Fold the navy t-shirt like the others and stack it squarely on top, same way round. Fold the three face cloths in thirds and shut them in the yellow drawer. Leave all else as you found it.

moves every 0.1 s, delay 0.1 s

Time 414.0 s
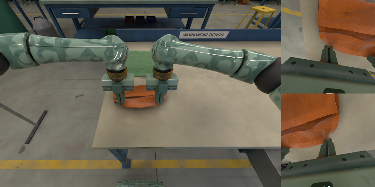C552 R521600316500598479600500502004e587546301 L482599315501598479600500502004e416533301 E500552

R501512477508500500500 L501511478508500500500
R501512479508500501500 L501512480508500500500
R500512479507500501500 L500511480507500499500
R501508481506500500500 L500508481506500500500
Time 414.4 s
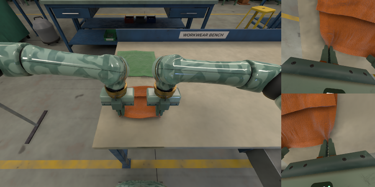C552 R521606306500600492600501502004e592549298 L482604306500600492600500502004e412535300 E500552

R501504481504500499500 L500504482504501500500
R500502482503500500500 L501502483503501500500
R500502484503500500500 L500502484503500500500
R501502490 L500501490
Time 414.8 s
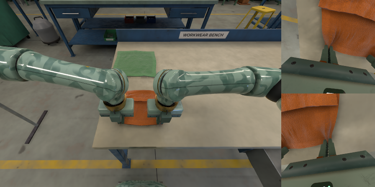C552 R521608297500600499600500501004e593551298 L482606297500600499600500501004e412535300 E500552

R500500496
hold
hold
L500500499
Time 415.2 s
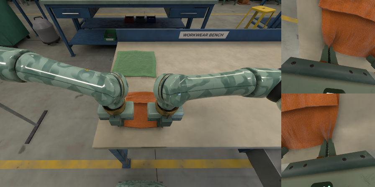C552 R521608297500600499600500501004e593551298 L482606297500600499600500501004e412535300 E500552

R500500500
R500502500 L500503499
R500504499 L501505499
R500503499e500507499
L500501500
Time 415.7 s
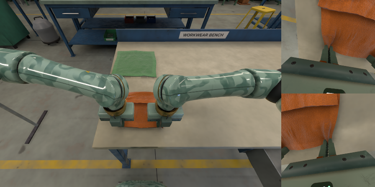C552 R521609296500600500600500501004e593552297 L482607296500600499600500501004e412536300 E500552

hold
hold
hold
R502501500500500500510 L498500499501500500510
R504500500500500500515 L496500499501500500515
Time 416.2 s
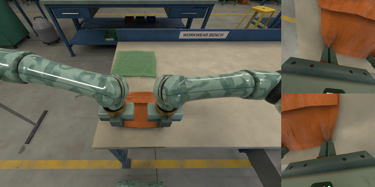C552 R521609296500600500600500502007e594552297 L482607296500600499600500501006e412536300 E500552

R504500499 L496500500500500500500
R504501499500500500507 L496500500500500500507
R504501500 L496500500
R504500500500500500506 L496500499500500500507
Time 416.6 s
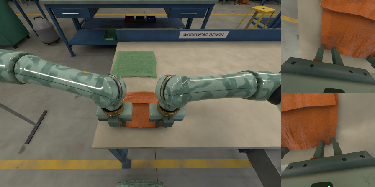C552 R523609296500600500600500502026e595552296 L481607296500600500600500502026e410536299 E500552

R504500500 L496500499
R504500500500500500507 L496500500500500500507
R505501500 L496500500
R504501499500500500507 L496500499500500500506
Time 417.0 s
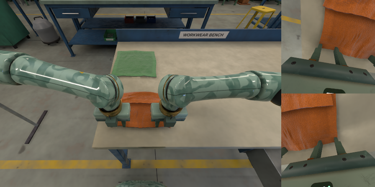C552 R524609297500600500600500502039e597552295 L479607296500600500600500501040e408536298 E500552

R504500499 L496500499
R504500500 L497500500
L498500500
hold
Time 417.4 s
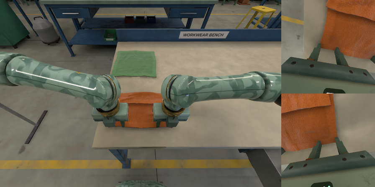C552 R526609297500600500600500502046e599552295 L477607296501600500600499501046e407536298 E500552

hold
hold
R501496500 L500495501500500501500
R501492502500500499500 L499491504499500501500
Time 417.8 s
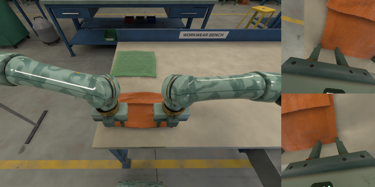C552 R526608297500600500600500502046e599552295 L477607296500600500600500501046e407535298 E500552

R500493511497500499500 L499492512496500500500
R499496520493500500500 L499497520493500500500
R499498524491500500500 L499499524491500500500
R500499523492500500500 L500499523491500500500
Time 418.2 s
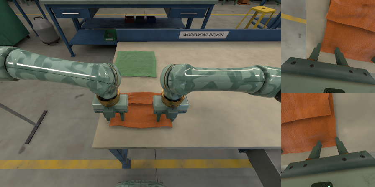C552 R526607304501600491600500501046e597550296 L477605304500600490600500501046e407534298 E500552

R499499514495500500500 L500499513
L500499504499500500500
hold
hold
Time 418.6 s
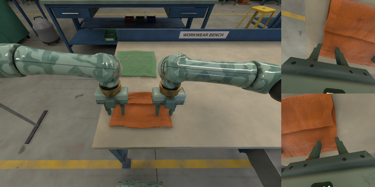C552 R526606308501599486600500502046e596549297 L477604308500599486600500501046e408535298 E500552

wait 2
L500500499
R500500500 L500501499
Re499501497 Le501501499
Re499500495 Le502499497
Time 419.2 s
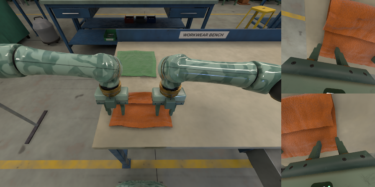C552 R526607308501599486600500501046e596550296 L477605308500599486600500501046e408535298 E500552

R500500499e499497494 Le503496496
Re498496494 Le503496496
Re498495493 Le503495495
Re497495492 Le504495495
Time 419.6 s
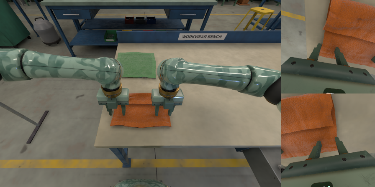C552 R526612310501599486600499502046e595553297 L477609310500599486600500501046e409539299 E500552

Re497493491 Le504494494
Re497493491 L500501499e505493494
R500500500e496492491 Le505493494
Re496492491 Le504493494
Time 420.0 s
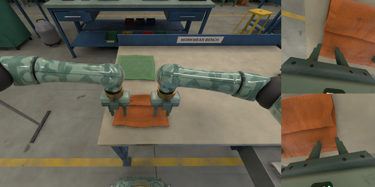C552 R526621314501599486600499502046e593559296 L477619314500599486600500501046e411544300 E500552

Re496492491 Le505493494
Re496492491 L500499499e505493494
R499499500e495491491 Le505493494
Re495490491 Le505492493
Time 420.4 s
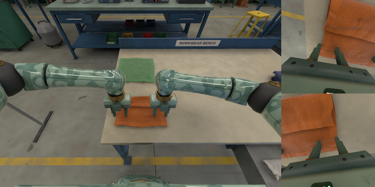C552 R526630318501599486600499502046e591564296 L477628318500599486600500502046e413550301 E500552

Re495490491 Le506492493
Re495490491 Le506492494
Re495490492 L500499499e506492494
R500499500e496492493 Le505493495
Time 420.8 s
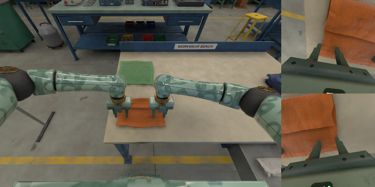C552 R526638320501599486600499502046e589569296 L477636321500599486600500502046e415555302 E500552

Re497494495 Le504495496
Re498495496 L500498500e503496497
Le502497498
R500498500
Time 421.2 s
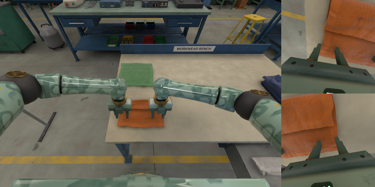C552 R526644322501599486600499502046e587572296 L477642323500599486600500502046e417559302 E500552

hold
hold
hold
hold
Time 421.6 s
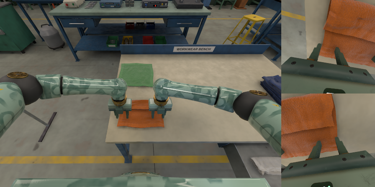C552 R526644323501599486600499502046e587572296 L477642323500599486600500502046e417559302 E500552

R496503501498500501500 L505503501498501501500
R493506502497500501500 L510506501497501501500
R494504501498500501500 L508505501498500500500
R498501500
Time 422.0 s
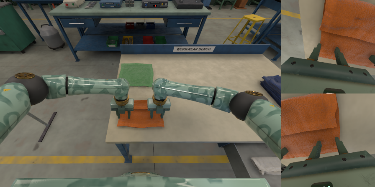C552 R524646323500599483600500502046e584573296 L479644323500598483600501501046e421561302 E500552

hold
hold
hold
hold
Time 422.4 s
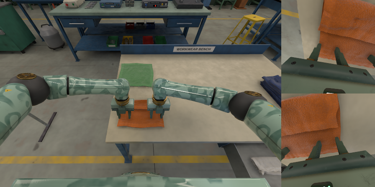C552 R524646323500599483600501502046e584573296 L480644323500598483600500501046e421561302 E500552

R500499500
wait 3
R500500500
L500500499
L500501499
R500501499
L500501499
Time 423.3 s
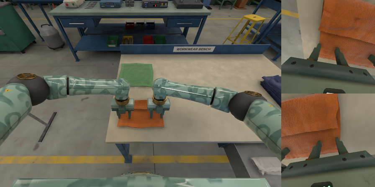C552 R524646323500599483600501502046e584573296 L480645323500598483600500501046e421561302 E500552

hold
R500500500 L500501499
R500501500
R500501498 L500501498
R500500495 L500501495
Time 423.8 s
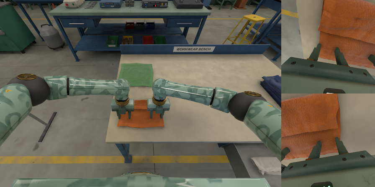C552 R524647323500599483600501502046e584573296 L480645323500599483600500501046e421561302 E500552

R500500491 L500500492
R501500488 L499500488
R501499485 L500500484
R500499482 L500499481
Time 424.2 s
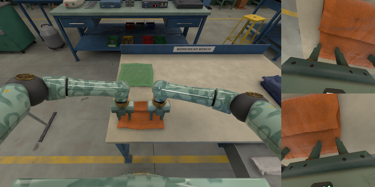C552 R524647320500599483600501502046e586574295 L480645320500599483600500501046e420561302 E500552

R500499479 L500498479
R501498477 L500498478
R501498476 L500499477
R501498477 L500499477
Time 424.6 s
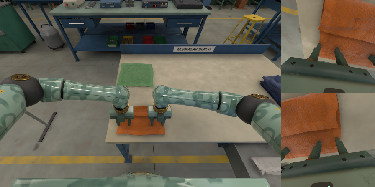C552 R524646310500599484600501502046e590574293 L480645310500599483600501501046e416561301 E500552

R500498478 L501500477
R500499480 L501501479
R500500484 L500501483
R500500487 L500501487
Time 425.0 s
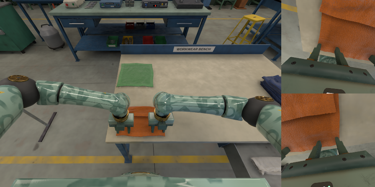C552 R525646301500599483600501502046e593575292 L480645301499599483600501501046e415561300 E500552

R500500492 L500501492
L500500496
R500500499
hold
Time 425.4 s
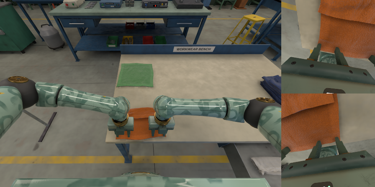C552 R524646299500599483600501502046e593575291 L480645298499599483600501501046e415561300 E500552

hold
R500497501499500499500 L500496501500500499500
R500495505 L499493504
R499496516502500500500 L499494513502500499500
R499499526505500500500 L500498521504500500500
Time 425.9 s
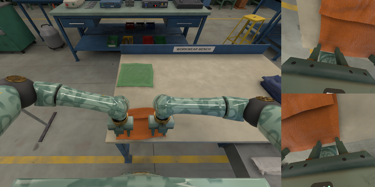C552 R524645300500598483600500502046e593574292 L480643300501599483600500501046e414560300 E500552

R499500531506500500500 L500500524505500500500
R500500530505500500500 L500501523506500500500
R500503521504500500500 L500503517
R499505511 L500505510
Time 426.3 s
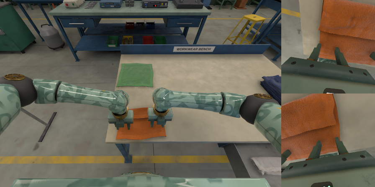C552 R524645313501599490600500502046e590573294 L480644309501600491600500501046e415560301 E500552

R500504504 L500504504
hold
hold
hold
L500501499
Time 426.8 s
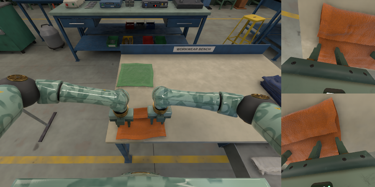C552 R524647315500600491600500502046e589574294 L480645311501600491600500501046e415561301 E500552

R500501500
R500502500 L500502499
R500502499 L500502499
R500502499 L500502499
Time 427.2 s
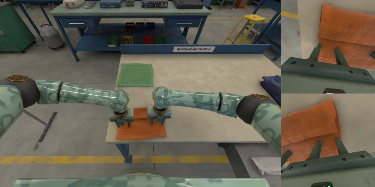C552 R524647315500600491600500502046e589574294 L480646311501600491600499502046e415561301 E500552

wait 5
R500502499
hold
R500502498 L500502498
R500502495 L500502496
R500502492 L500502494
R500501488 L499502491
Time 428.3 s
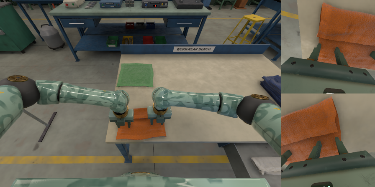C552 R524647314501600492600500502046e590574293 L480645310501600491600499502046e415561300 E500552

R501501485 L499502489
R501501484 L500502488
R500501484 L500501487
R500501483 L500501486
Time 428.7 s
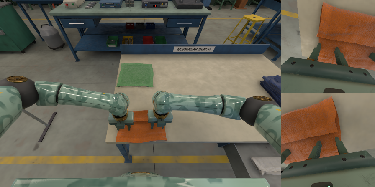C552 R524647308500600492600500502046e592575292 L480645306501600491600499502046e414561300 E500552

R501501484 L499501488
R501501485 L499501489
R500501489499500500500 L500501492
R500501494 L500502495
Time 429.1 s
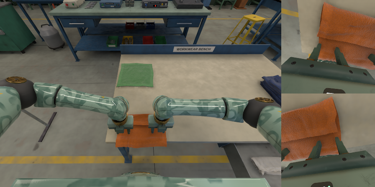C552 R524647303500600492600500502046e593575291 L480645302501600491600499502046e414562300 E500552

hold
hold
R503489498 L496489498
R507479498500499500500 L492479497500501501500
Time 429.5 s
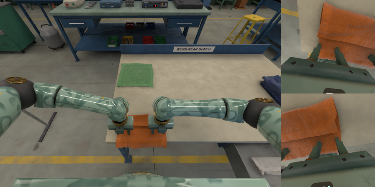C552 R525645302501600491600500502046e594574291 L479644301501600491600500502046e413560300 E500552

R509482499505495499500 L489481498505505502500
R510492498509491497500 L488491498509509504500
R510496498511489496500 L487495498511512504500
R511496499511488496503 L487496499511512504503
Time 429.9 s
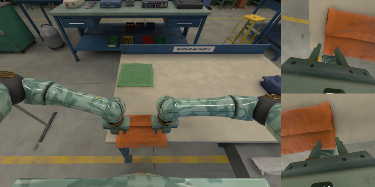C552 R529640301504600500599496511046e597571292 L475639300496600501600504492046e410556300 E500552

R510496499511488496500 L487496499511512505500
R510496498512489496500 L487496498511512505500
R510496498512489496500 L488495498511512504500
R510496498511488496500 L488495498512511504500
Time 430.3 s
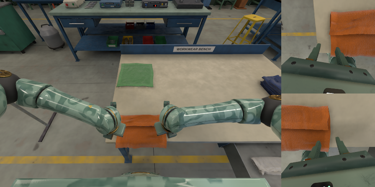C552 R533639301508598519596487527049e600571290 L469637300491598519596513475049e408555299 E500552

R510496499511488496500 L488495498512511504500
R510495499512488496500 L488495498511512505500
R510495498512489496500 L488495498511512505500
R509495498512489496500 L488495498511512504500e490507492
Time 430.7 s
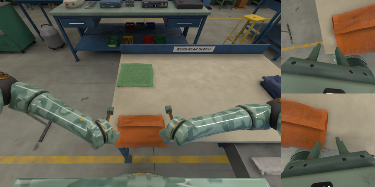C552 R538637300508592539587474542049e604571287 L463635299490591539588526461049e405555298 E500552

R508495498511489496500 L489494498511511504500e485513487
R508495498511488496500 L490495497511511504500e484517484
R507498496512488496500 L493498495512512504500e487520483
R504500494512489496500 L496500493512512504500e490523483
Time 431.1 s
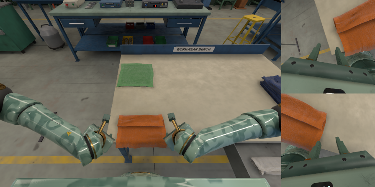C552 R541635300505583556577461551049e608572283 L459633298493583556578539452049e399562292 E500552

R503501492512489496500 L498501492512512504500e492523483
R502501492512488496500 L498501492512512504500e492521482
R502501492511489496500 L499501492511511504500e492518482
R502501492511489496500e503506492 L499501491511511504500e493515483
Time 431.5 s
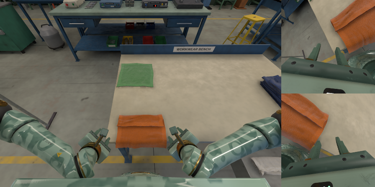C552 R542635297500573568566449555049e609574281 L458634295498573568568551447049e396569286 E500552

R502502492512489496500e506508488 L499500491512512504500e493512485
R502502492512488496500e507508486 L499500491512512504500e494510486
R502501492512488496500e508506487 L499501491511512504500e494508487
R502500492512489496500e507505488 L499501491511512504500e494507489
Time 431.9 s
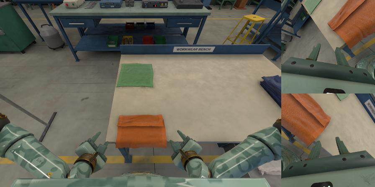C552 R543636293491561579552436556049e610577277 L457634292507560579554565446049e393575279 E500552

R501500491511489497500e506504489 L499500490511512504500e495506490
R501500491511488497500e507502489 L499500490512512504500e495504490
R502501490512488496500e506502489 L499501490512512504500e496504490
R501501491512488496500e505502490 L500501491511512504500e496503491
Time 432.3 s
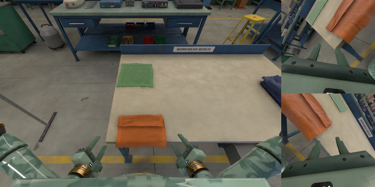C552 R544637288478545586537422550049e614579270 L456635287520545587538578451049e390578273 E500552

R500503493511488496500e504502492 L502503492511512504500e498504493
R499505494511489496500e502503494 L504505493511511503500e501505495
R498506494511489497500e501503494 L505506494511512503500e502506496
R497507494510488497500e502503494 L505506494510512504500e501505496
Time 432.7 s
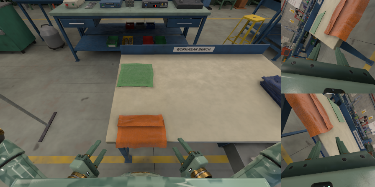C552 R543639285464532588524412542049e615580267 L458637284533532589525588459049e390580271 E500552

R498506495511488496500e502503495 L505507493510512504500e500505495
R498506494511488496500e501503495 L506507493510512504500e500505494
R498507493510488496500e501503494 L506506493511512504500e500504495
R498507493510489496500e501503494 L505506493511512504500e501504496
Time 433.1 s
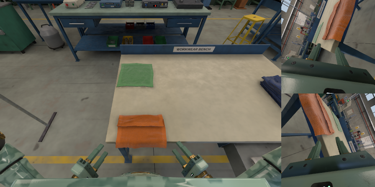C552 R542642283450521584512406530049e616582265 L460640281547520586513595470049e390582268 E500552

R498506493511489497500e500503495 L505507493510512504500e501504497
R498506494511488497500e500503496 L505507493510512504500e502504497
R498507493511488496500e500502496 L505507493510512504500e503504498
R497508494510489496500e499504495 L506508494510511503500e504505498
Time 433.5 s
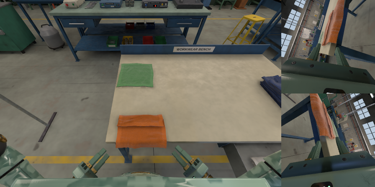C552 R542644280438512578504402518049e616583263 L462643279559512580504598483049e391584267 E500552

R488512501508493498500e493512494 L515512501508507502500e508512495
R480515508505498499500e487518493 L523515508506502501500e512517493
R485510508e490513495 L516510508e509512495
R495503503501500500500
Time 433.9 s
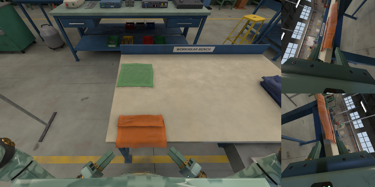C552 R536649281432505574500400507049e613588260 L469648280565505575500600493049e395589265 E500552

L500500500
hold
R500500500
R498500501 L501500502
R497500502 L502500504
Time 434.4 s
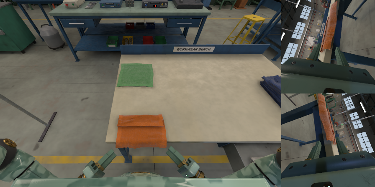C552 R535650282432505573500400507049e612589260 L469648281565505575500600493049e395590265 E500552

R497500503 L503499505
R496499504e501500498 L503499505e499499499
R496499503e501500497 L503500504e498499498
R496500502e500500499 L502500504e499500500
